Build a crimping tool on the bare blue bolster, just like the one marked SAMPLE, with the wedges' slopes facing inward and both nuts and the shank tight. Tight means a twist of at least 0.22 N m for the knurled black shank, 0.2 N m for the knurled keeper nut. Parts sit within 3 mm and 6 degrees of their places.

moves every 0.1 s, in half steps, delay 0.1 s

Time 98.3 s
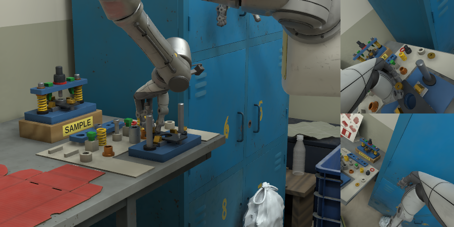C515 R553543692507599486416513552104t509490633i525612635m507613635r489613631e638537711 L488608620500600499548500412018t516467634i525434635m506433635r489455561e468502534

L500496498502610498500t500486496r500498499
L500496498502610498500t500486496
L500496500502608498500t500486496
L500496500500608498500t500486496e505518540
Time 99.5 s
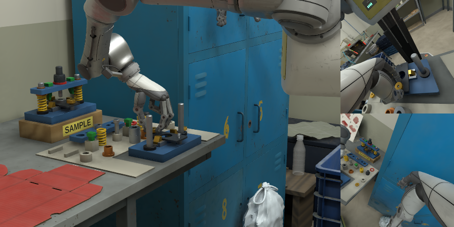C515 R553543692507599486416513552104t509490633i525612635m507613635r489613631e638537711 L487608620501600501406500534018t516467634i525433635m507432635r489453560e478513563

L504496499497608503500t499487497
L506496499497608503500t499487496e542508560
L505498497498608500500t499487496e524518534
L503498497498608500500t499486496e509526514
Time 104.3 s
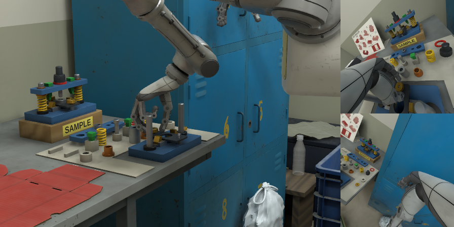C515 R553543692507599486416513552104t509490633i525612635m507613635r489613631e638537711 L488608620500600500600500497028t515471634i525427635m507427635r489456571e476505558

Lt501496500i500505500m500505500
Lt500498500i500501500m500501500
Lt501486496i499507498m500505498r500500498
Lt503475491i498512496m499510495r500500497
Lt503469487i498515494m499513493r500500497
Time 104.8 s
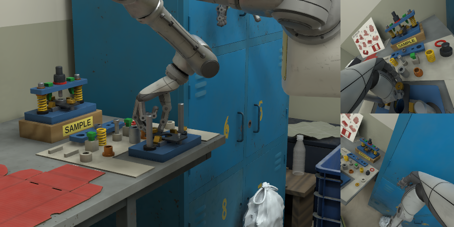C515 R553543692507599486416513552104t509490633i525612635m507613635r489613631e638537711 L488608620500600500600500497018t516467634i525432635m507433635r489456570e476506557

Lt503470488r500500497
L500498500500514500500t503470487i498517494m500514494r500500497e490512484
L500498500500554500500t503470487r500500497e475516450
L498496500502590500500t503470487r500500497
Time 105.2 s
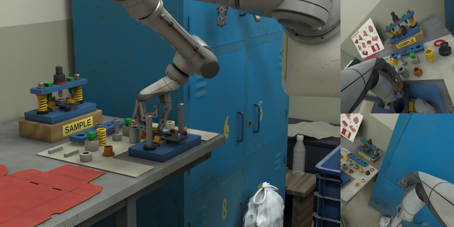C515 R553543692507599486416513552104t509490633i525612635m507613635r489613631e638537711 L488608620500600499599500488016t516465634i526433635m507434634r489456566e473508553

L500498500502606500500t503469487r500499497e472482420
L502498500502608500500t503468487m499512495r500499497
L502496500502608500500t503468487e480480420
L502496500502610498500t503468487r500499498
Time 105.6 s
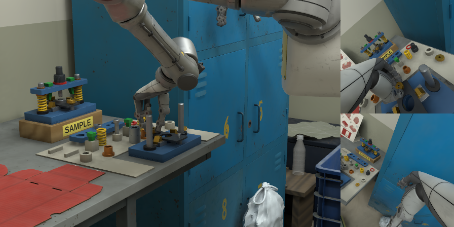C515 R553543692507599486416513552104t509490633i525612635m507613635r489613631e638537711 L488608620499600499563500422016t516466634i526434635m507435634r489455562e468503536

L502498500502608498500t503468487
L502496500502608498500t503468487r500498499
L502496500502610498500t503468487
L504498499502610498500t503468487e504506526
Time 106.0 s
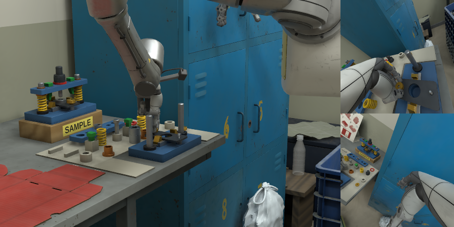C515 R553543692507599486416513552104t509490633i525612635m507613635r489613631e638537711 L487608620499600499498499400016t516466634i526434635m506435634r489454560e467501531

L504496499502608498500t503468487
L503498497500608498500t503467486
L503498497500608498500t503467486
L503498497498608500500t503468486m500511495
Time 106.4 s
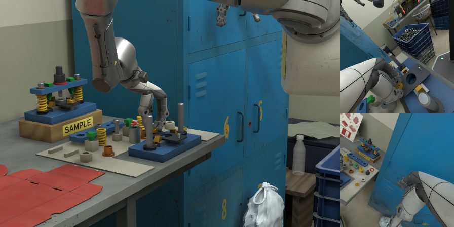C515 R553543692507599486416513553104t509490633i525612635m507613635r489613631e638537711 L488608620500600501426500433016t516466634i526434635m506436634r489453560e468503539

L504496499498608500500t503468487e530538590
L503496497498608500500t503468487e534546587
L503498497498608500500t503468487e537548584
L503498497498608500500t503468487
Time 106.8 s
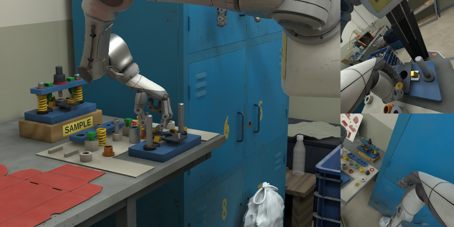C515 R553543692507599486416513553104t509490633i525612635m507613635r489613631e638538711 L488608620500600501400500507016t516466634i526434635m507435635r489453560e474510555

L503498495498604500500t503468487i496516494
L502496498498596500500t503468487
L502496498497582503500t503468487e533510546
Re500502500 L501498496498568502500t503468487i498517494e518520525
